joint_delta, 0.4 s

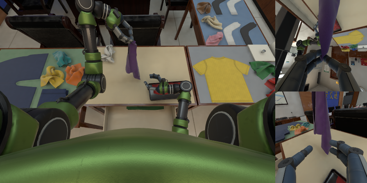R joints 14 -16 110 79 -104 12, 440 -77 959, 63 73 -27, 76 -65 0, 44, tips 0 -31 145, 12 30 146, -12 30 147. L joints 0 36 99 64 -105 -158, 545 37 1204, -51 -64 -57, 80 -60 -6, 0, tips 0 7 146, 12 -3 147, -12 -2 147. Torso joints 659. Base. Head 0 69. Camera 90 0 1638, 36 0 -93, 0 -100 0

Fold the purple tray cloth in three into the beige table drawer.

R436471575434556615501t500500500i500500500m500500500 L519439542466524508500t500485493i500512494m500512494
